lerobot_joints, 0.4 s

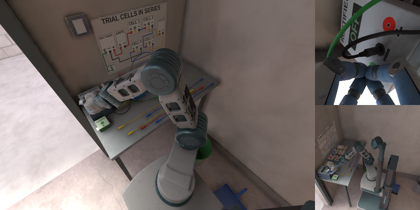R joints 56 -97 20 115 12 -4 -125, 611 156 128, 70 31 -64, -71 45 -55, 2, tips 0 -13 156, 8 0 153, 0 8 153, -13 0 157. Torso joints 529. Base. Head -34 50. Camera 3 120 697, 53 -36 -77, -56 -83 0
{"j1.pos": 56.3, "j2.pos": -96.5, "j3.pos": 20.1, "j4.pos": 115.4, "j5.pos": 12.3, "j6.pos": -4.2, "j7.pos": -124.6, "grip.pos": 1, "thumb_x.pos": 0.0, "thumb_y.pos": -12.9, "thumb_z.pos": 155.8, "index_x.pos": 7.9, "index_y.pos": 0.0, "index_z.pos": 153.4, "middle_x.pos": 0.0, "middle_y.pos": 7.9, "middle_z.pos": 153.3, "ring_x.pos": -13.2, "ring_y.pos": 0.0, "ring_z.pos": 156.6, "t1.pos": 528.8, "forward.pos": 0.0, "left.pos": 0.0, "turn_left.pos": 0.0, "pan.pos": -33.9, "tilt.pos": 50.0}

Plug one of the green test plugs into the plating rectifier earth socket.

{"j1.pos": 56.3, "j2.pos": -96.3, "j3.pos": 21.1, "j4.pos": 115.8, "j5.pos": 12.0, "j6.pos": -4.5, "j7.pos": -124.5, "grip.pos": 0, "thumb_x.pos": 0.0, "thumb_y.pos": 21.2, "thumb_z.pos": 127.9, "index_x.pos": -33.9, "index_y.pos": 0.0, "index_z.pos": 110.5, "middle_x.pos": 0.0, "middle_y.pos": -33.9, "middle_z.pos": 110.4, "ring_x.pos": 36.0, "ring_y.pos": 0.0, "ring_z.pos": 106.5, "t1.pos": 528.2, "forward.pos": -0.1, "left.pos": 0.0, "turn_left.pos": 0.0, "pan.pos": -33.9, "tilt.pos": 50.0}
